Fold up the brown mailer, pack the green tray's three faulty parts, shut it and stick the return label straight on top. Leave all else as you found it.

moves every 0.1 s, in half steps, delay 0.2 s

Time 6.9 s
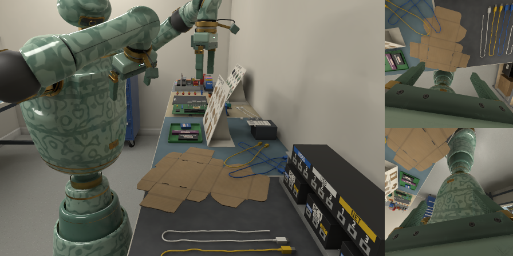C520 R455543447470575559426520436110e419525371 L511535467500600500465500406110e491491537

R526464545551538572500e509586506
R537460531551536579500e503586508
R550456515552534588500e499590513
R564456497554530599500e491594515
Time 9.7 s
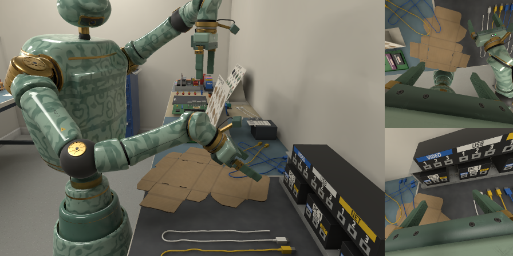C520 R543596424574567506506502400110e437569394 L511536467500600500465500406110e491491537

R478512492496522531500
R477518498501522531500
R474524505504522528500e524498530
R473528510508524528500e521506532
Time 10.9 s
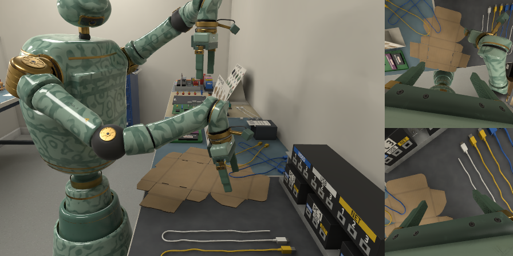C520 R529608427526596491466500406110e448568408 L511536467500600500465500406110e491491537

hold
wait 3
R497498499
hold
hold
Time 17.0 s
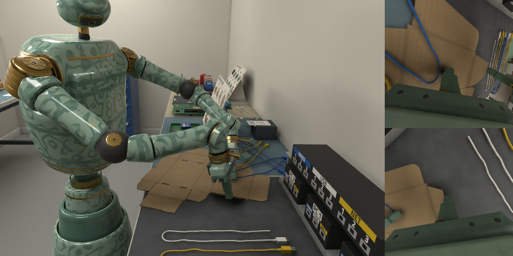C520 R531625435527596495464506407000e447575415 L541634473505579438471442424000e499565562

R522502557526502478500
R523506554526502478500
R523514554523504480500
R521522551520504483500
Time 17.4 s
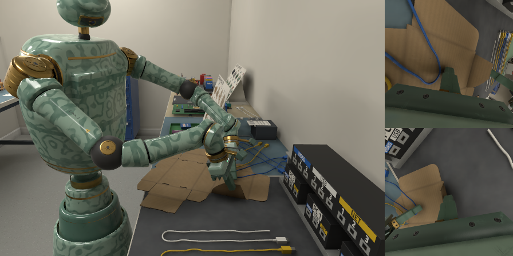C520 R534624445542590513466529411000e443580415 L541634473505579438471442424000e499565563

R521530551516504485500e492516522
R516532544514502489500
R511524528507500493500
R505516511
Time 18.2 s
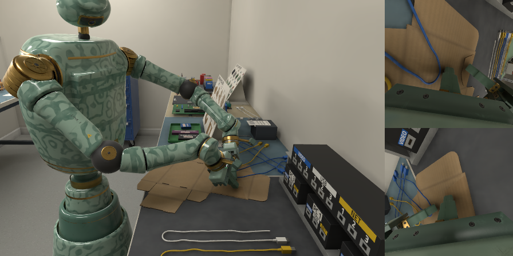C520 R539632458555580525469547417000e442584421 L541634473505579438471442424000e498565562

R501456502
R499416498501500502540
R484414486499500506540
R469436477493498512540
R467468478487496520526
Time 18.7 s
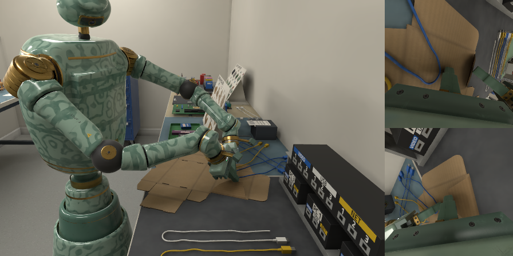C520 R539620458554580525468547418015e442582417 L541634473504579438471442424000e498565562

R472490482482494528500
R474502486480494532500
R474504486480494532500
R476504485481494534500
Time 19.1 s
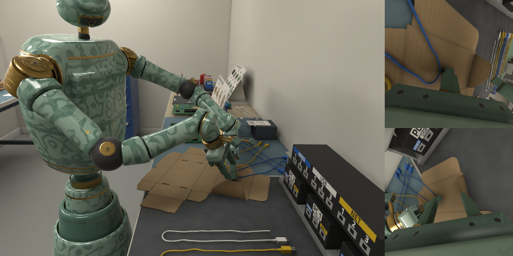C520 R532614454541590518465533413056e446576416 L541634473504579438471442424000e498565562

R476506485481494534500
R475506487480494532500
R475504487482494531500
R486502493487496520500
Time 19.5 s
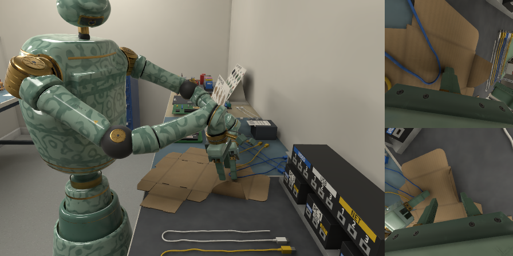C520 R527616451518598505463512408056e452570421 L541634473504579438471442424000e498565562

hold
hold
hold
hold
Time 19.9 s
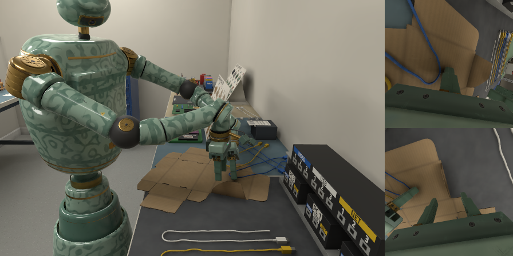C520 R524616450506600498464500407056e454567424 L541634473504579438471442424000e498565562

R502502499
R503504501
hold
hold
hold
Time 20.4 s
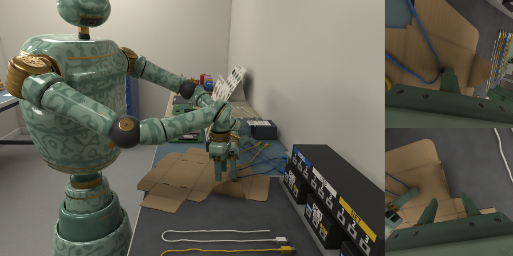C520 R525616450506600498464500407056e454567425 L541634473504579438471442424000e498565562

R502546499
R502588499500500500480
R500590500
R500562500500500500478
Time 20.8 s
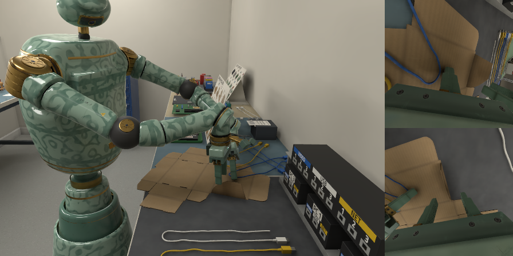C520 R525625450506600498464500407042e454569427 L541634473504579438471442424000e498565562

R500538500
R502520499
R502508499
hold
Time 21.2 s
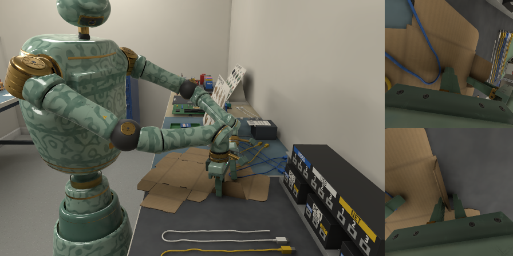C520 R525634450506600498464500407020e453571430 L541634473504579438471442424000e498565562

hold
R500504500500500500494
hold
hold
hold
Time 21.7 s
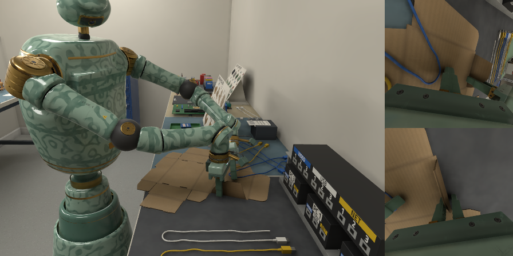C520 R525634450506600498464500407014e453571430 L541634473505579438471442424000e498565562

R499504498500500500486
hold
hold
hold
L500508500
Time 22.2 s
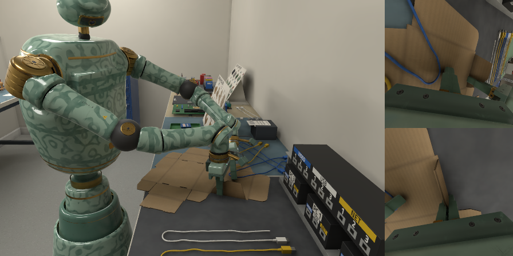C520 R525634450507600498465501406002e453571430 L541634473504578438471442424000e498565562

L501498502
R494504480 L504494502509500496500
R484504453 L507498503521500491500
R476504432 L508502502528500489500
R473504425 L507502500531500489500e516462461
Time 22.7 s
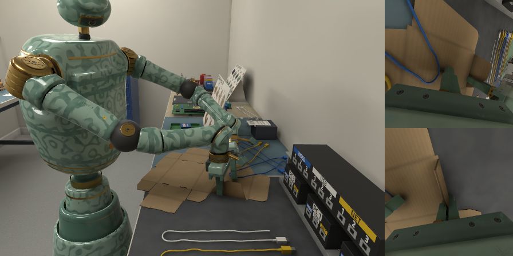C520 R524634448506600498465500406002e451573426 L541633473506581442470446422000e500562561

R473504425 L508504502531498489500
R472504427e471508440 L509504503532500487500
R471504426e470504443 L508504505532500487500
R472504423 L508506505533500488500
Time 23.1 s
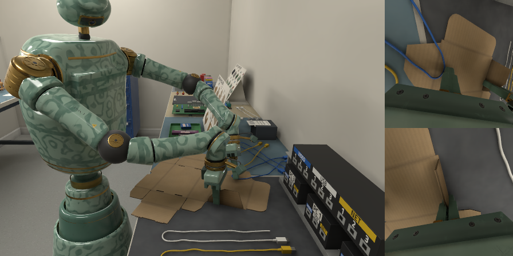C520 R519634434507600499465501406002e446576414 L543634473513591461467467412000e502556553

R472504423 L509506503533500488500
R473504425 L509506503533500488500
R478506436 L508506505525500491500
R486512464 L504504502513500494500
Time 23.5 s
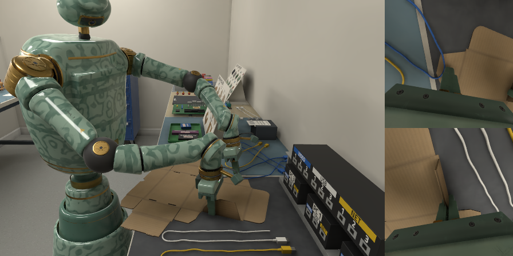C520 R514634420507600499465502406002e439577404 L545634474521596482465491407000e502552542

R493514485
hold
hold
hold
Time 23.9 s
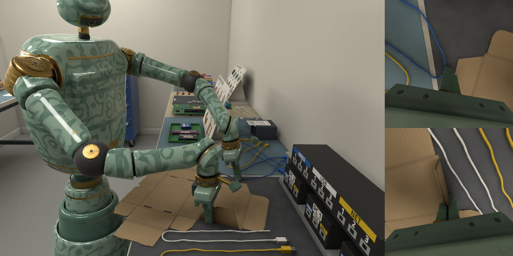C520 R512634415506600499465501406002e438576402 L546634475525596491464500407000e502552539

R496516493 L504504495
R496518493 L509506492500502500500
L511512491
L508516495
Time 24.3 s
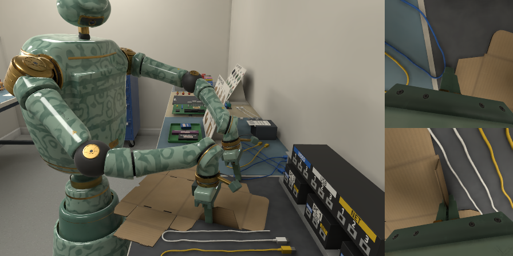C520 R512634415506600499465501407002e438576402 L546634474525596491464500407000e502553538

L505516497
hold
hold
R497512495 L501504497
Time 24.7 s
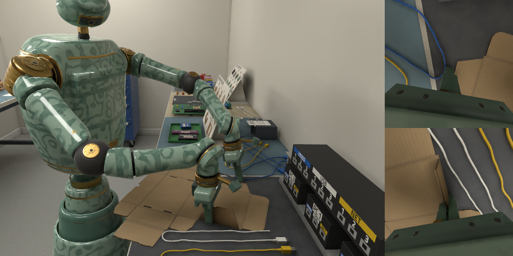C520 R512634415506600499465501407002e438576403 L547635474525596491464500407000e501553537

R496506493 L500492496
R493506485 L498492489
R490504480 L495494484
R490504485 L494498487
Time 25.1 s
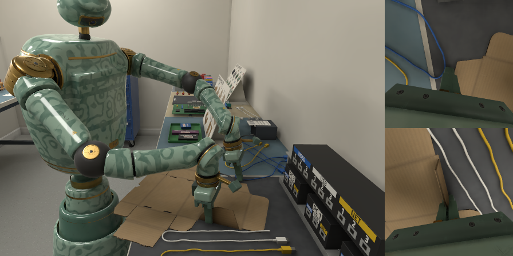C520 R512634414506600499465501407002e438577402 L547634473524597491464500407000e502552537

R495506492 L498500494
R498510497 L502512499
R498516497 L502522499
R498518497 L501518497
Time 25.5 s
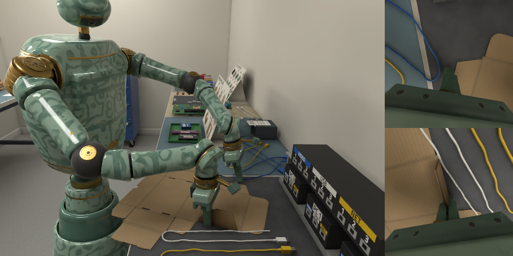C520 R511634412506600498464501407002e437577401 L546634471524596490464500407000e501553535

hold
hold
L496508491
L495498484
L494490483
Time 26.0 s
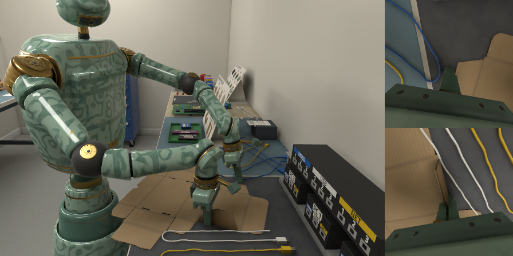C520 R511634412506600498465501407002e437576401 L546635471525596491464500407000e500554535

L499480491
L497474492
L497472488
L495474484
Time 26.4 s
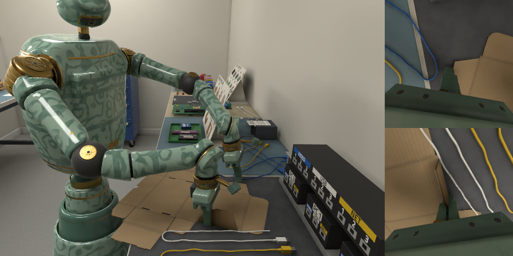C520 R511634412506600498464501407002e437576401 L545632469525596491464500407000e501552534

L491474479497500502500e503480493
L489476472486500504500
L487478465473500503500
L484486456466500503500
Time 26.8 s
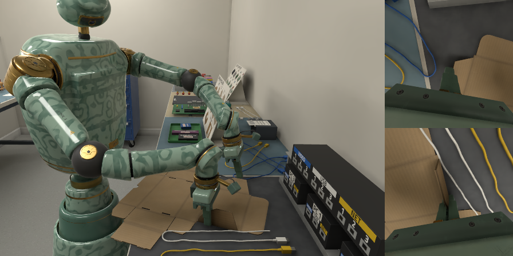C520 R511634412506600498464500407002e437576401 L545626467525596490464499407000e502548535

L480494446463500502500
L476506440464498504500
L477510441466498503500
L479514445469498501500
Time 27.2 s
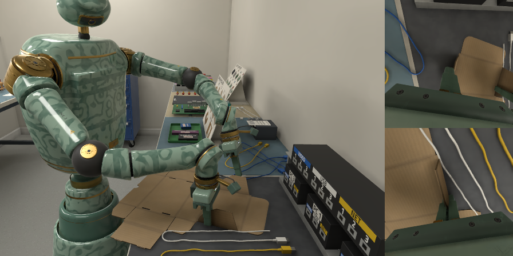C520 R511634412506600498464500407002e437576401 L541624458524592468465477409000e502551540

L480522446472498501500
L481530448478496502500
L482532454482496502500e485528476
L491526470
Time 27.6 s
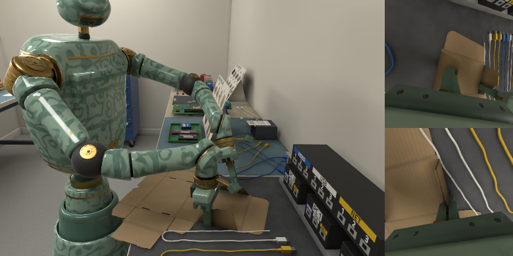C520 R511634412506600498464500407002e437576401 L537627447524583450467458415000e500558538

L497516488
hold
hold
hold
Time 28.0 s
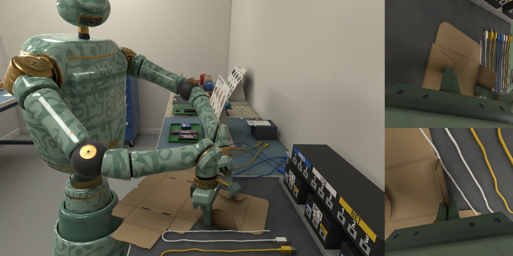C520 R511634412506600498464500407002e437576401 L535632442524580445468453417000e498560535

L501496497
L499456498
L496416500
L475414516502500499500
L448438533503500498500
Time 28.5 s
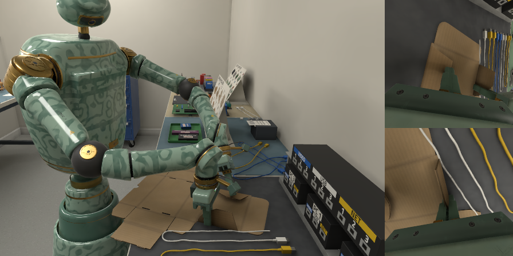C520 R511634412506600498464501407002e437576401 L535625442524580445468453418000e501556538

R499510498 L431468549508500497500e517466556
R499504503 L426492559512502497500e511476550
R514504529 L423508566517502496500e506486543
R530504562 L422512571517500496500e503492538
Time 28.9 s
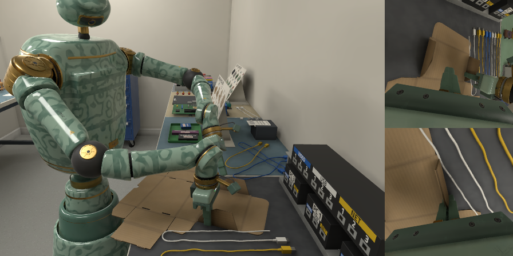C520 R511634412506600498464500407002e437577401 L523615450526582448467457416000e504549549

R537504581 L423516573517500496500e501496535
R538504578 L425518572517500496500e498500527
R522504550 L424528567514500496500e498510523
R509504521 L427538564511500498500
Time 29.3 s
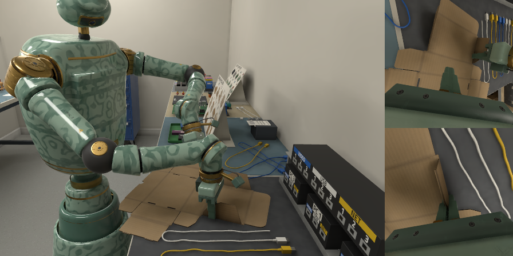C520 R517634424506600498465500406003e445575411 L507617464528586457465468412000e504548557

R502510503 L432552558
R501514502 L440556551
R500516500 L463538531502500499500
L488516510
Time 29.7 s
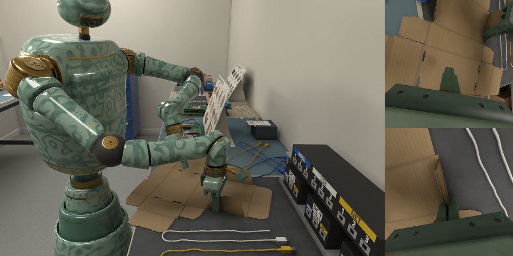C520 R519634428506600498465500406002e446574413 L492626477529588462465473410000e502556562

hold
hold
L503500501
hold
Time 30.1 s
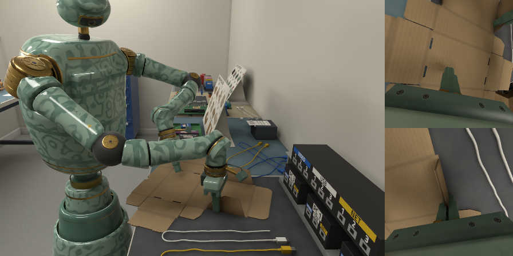C520 R519634428506600498465500406002e446574413 L488629479530588463465474410000e502557563

hold
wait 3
L504502500
hold
L504502500
